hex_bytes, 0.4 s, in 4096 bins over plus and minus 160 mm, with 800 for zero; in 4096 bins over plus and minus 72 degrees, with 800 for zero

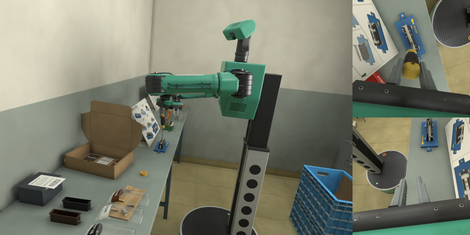R 39 461 1711, 5 67 -74, -100 1 -6, 19. L -50 394 1395, 0 100 3, 78 2 -63, 31. Base. Camera 623, 3 27 96, 100 -9 0

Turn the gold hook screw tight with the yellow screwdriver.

800800800800800800D3F80B7E37F47E7818D5DCE2800800800
